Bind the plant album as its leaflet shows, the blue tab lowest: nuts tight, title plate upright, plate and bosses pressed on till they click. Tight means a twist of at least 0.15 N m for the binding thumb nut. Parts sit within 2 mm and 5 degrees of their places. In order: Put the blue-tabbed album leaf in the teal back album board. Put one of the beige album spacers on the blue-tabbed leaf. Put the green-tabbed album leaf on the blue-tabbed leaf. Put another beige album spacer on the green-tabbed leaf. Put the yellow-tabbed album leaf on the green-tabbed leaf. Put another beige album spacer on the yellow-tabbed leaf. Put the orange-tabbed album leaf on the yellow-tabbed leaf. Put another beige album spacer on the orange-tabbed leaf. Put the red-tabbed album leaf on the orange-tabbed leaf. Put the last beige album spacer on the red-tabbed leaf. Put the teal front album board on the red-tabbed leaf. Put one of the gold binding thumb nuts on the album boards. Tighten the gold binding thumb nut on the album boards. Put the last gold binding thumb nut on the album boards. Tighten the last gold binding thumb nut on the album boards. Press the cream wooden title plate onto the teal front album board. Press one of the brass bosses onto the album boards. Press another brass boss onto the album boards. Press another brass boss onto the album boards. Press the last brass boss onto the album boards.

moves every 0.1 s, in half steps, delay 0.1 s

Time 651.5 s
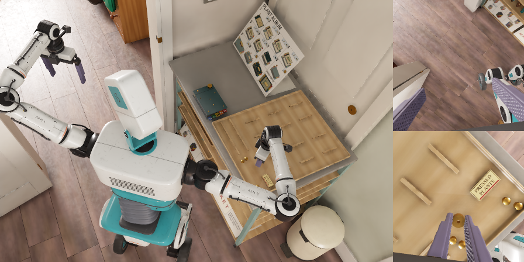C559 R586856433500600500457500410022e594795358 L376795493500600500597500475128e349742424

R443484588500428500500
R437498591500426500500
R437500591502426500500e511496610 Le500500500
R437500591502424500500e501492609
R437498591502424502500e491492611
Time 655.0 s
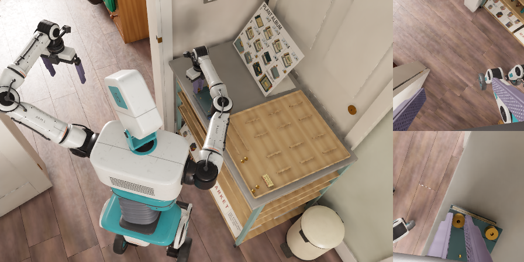C559 R517858532500600500576500565022e539794460 L376795493500600500597500475128e349742424

R500500500500544500500
R500500500500590500500
R500500500500606500500
R500500500500606500500
R500500500500606500500
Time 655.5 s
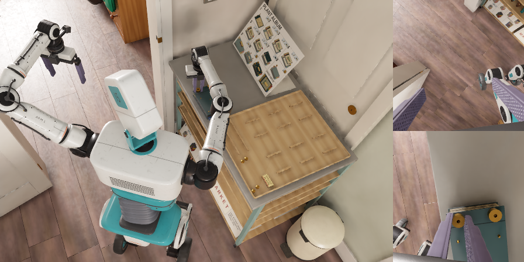C559 R517858532500600500600500497022e539794460 L376795493500600500597500475128e349742424

R500500500500606500500
R500500500500608500500
R500500500500608500500
R500500500502606500500
R500500500502606500500
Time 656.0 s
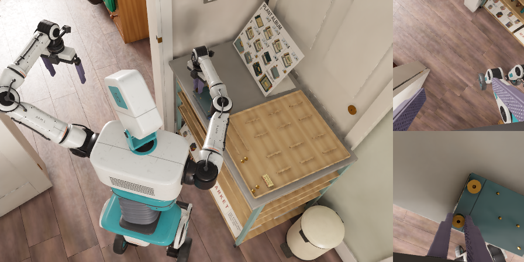C559 R517858532500600500550500413022e539794460 L376795493500600500597500475128e349742424

R500500500500608502500
R500500500500608502500
R500500500500608500500
R500500500500606500500
R500500500500606500500
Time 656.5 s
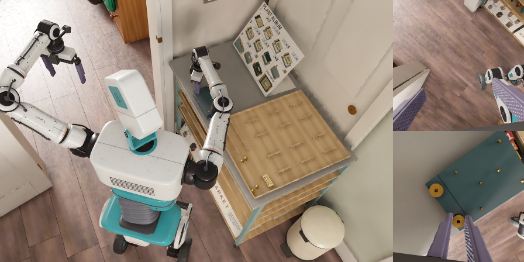C559 R517858532500600500452500412022e539794460 L376795493500600500597500475128e349742424

R500500502500600500510
R500500502500564500500
hold
R500500500
hold
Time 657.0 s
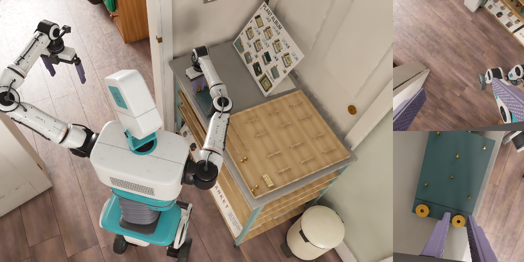C559 R517858532500600500417500445032e539794460 L376795493500600500597500475128e349742424

R500500500500500500500
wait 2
R500500500500454500500
R500500500500408500500
R500500500500392500500
R500500500500390500500
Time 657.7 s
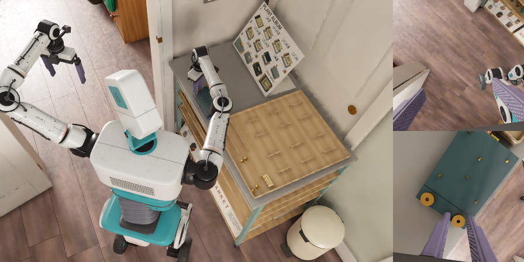C559 R517858532500600500458500409032e539794460 L376795493500600500597500475128e349742424

R500500500500390500500
R500500500500390500500
R500498500500390500500
R500498500502392500500
R500500500502392500500
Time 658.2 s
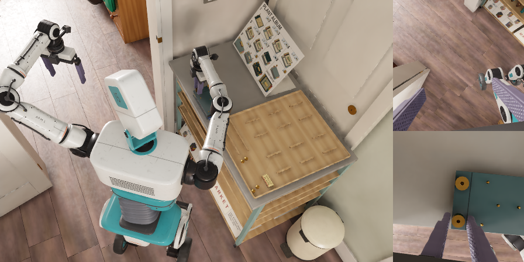C559 R517858532500600500557500418032e539794460 L376795493500600500597500475128e349742424

R500500500500390500500
R500500500500390500500
R500500500500390500500
R500500500500392500500
R500500500500392500500
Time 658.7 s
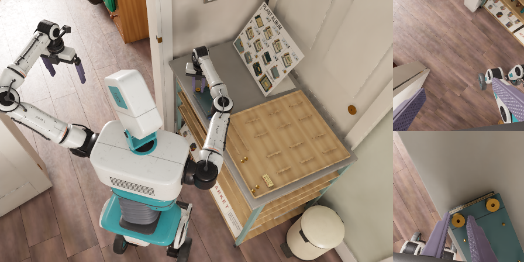C559 R517858532500600500600500508032e539794460 L376795493500600500597500475128e349742424

R500500500500390500500
R500498500500390500500
R500498500500390500500
R500500500500392500500
R500500500500392500500
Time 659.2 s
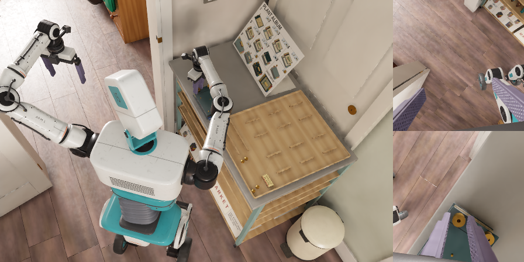C559 R517858532500600500544500590032e539794460 L376795493500600500597500475128e349742424

R500500500500390500500
R500500500500390500500
R500500500500392500500
R500500502500392500500
R500500500500390500500
